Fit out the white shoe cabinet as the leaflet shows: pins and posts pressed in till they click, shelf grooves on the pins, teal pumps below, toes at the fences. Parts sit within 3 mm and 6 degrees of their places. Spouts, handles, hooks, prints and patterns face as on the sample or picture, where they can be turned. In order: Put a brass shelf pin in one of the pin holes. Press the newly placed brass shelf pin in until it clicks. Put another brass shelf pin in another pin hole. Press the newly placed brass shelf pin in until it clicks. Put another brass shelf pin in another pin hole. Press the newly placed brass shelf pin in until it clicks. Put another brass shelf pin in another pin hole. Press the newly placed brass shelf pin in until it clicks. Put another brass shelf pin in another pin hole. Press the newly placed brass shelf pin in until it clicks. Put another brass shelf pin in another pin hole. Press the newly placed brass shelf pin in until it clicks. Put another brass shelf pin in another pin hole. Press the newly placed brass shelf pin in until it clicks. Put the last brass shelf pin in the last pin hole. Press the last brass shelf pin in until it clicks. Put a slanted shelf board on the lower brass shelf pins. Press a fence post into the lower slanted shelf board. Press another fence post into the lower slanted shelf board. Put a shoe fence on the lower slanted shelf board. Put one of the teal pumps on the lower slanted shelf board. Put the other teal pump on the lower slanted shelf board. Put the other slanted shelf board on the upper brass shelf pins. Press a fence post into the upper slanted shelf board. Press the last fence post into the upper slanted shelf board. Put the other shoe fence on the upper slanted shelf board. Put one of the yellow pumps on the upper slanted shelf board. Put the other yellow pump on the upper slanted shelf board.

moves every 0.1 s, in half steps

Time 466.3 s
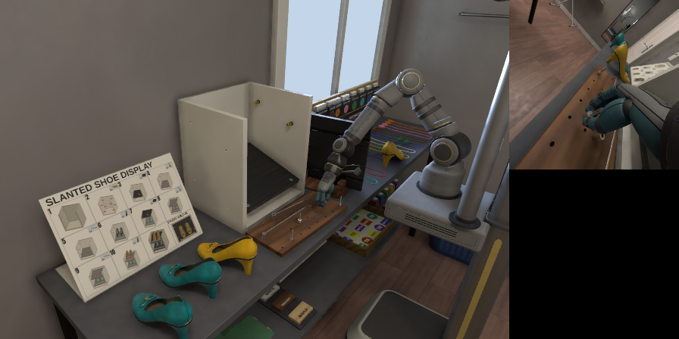C527 R567676531499600501426500432007t513530604i520551605m505548605e637572561

R440458567506550507500
R436452579506552507500
R436440585506554507500
R434430589506554507500
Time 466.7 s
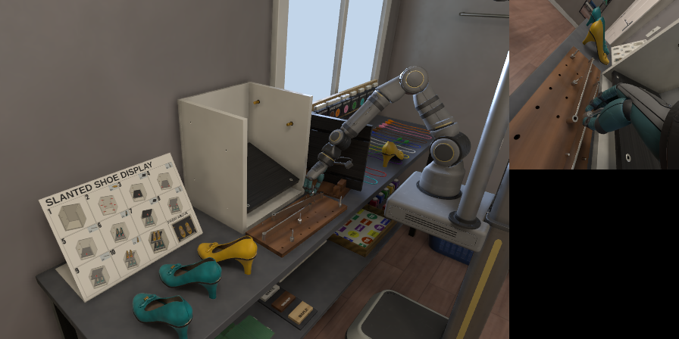C527 R557670542497600504411499454007t513530604i520551605m505548605e638569556

R442434579506552507500t500507498i499496499
R449446565506552507500
R460464548506552507500
R470476538506552509500t500508498
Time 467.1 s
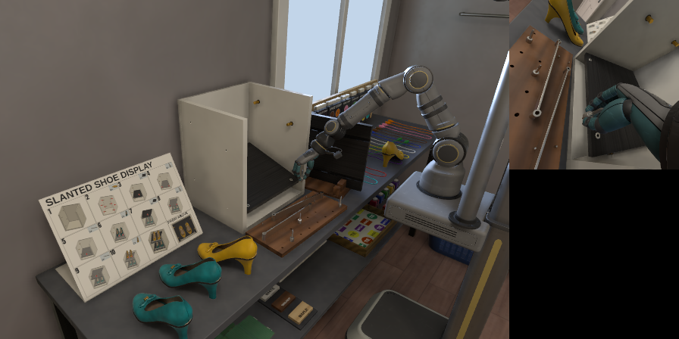C527 R549661553496600508402497481007t513530604i520550605m505548605e637566547

R478486530507552511500
R484490528506552515500t500509497i499495498
R490494529504550518500
R495496532505548521500
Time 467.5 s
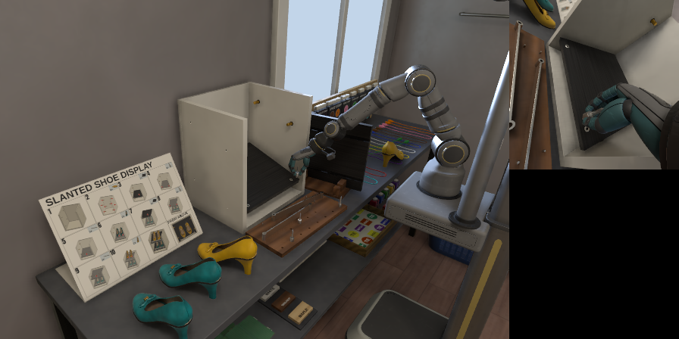C527 R546659558492599512401491508006t513530604i520550605m505548605e635565538

R501500533503546524500t500506498i500497499m500497499
R503504532503544524500
R503510530501540522500
R500514527501532520500
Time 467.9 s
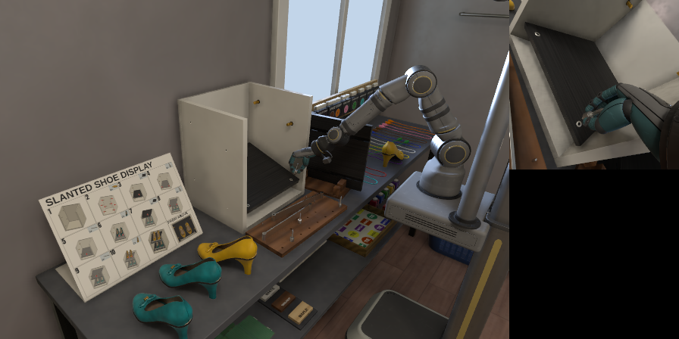C527 R545660563483597517408478531007t513530604i520550605m506548605e634565536

R499522523502524516500e484514518
R496524517500516510500
R495526513
R496524509
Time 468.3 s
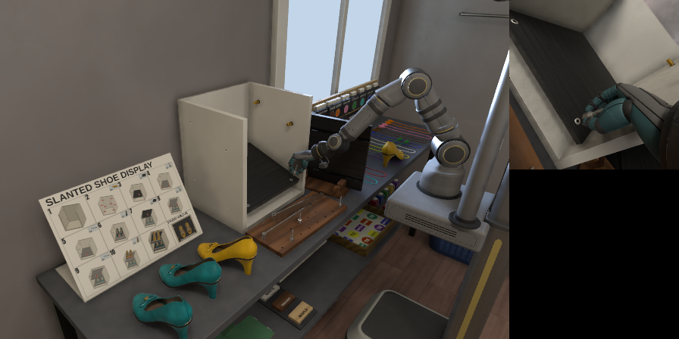C527 R545663566478596519413472541007t513530604i520550605m506548605e631568538

R497516507500502502500
hold
hold
hold
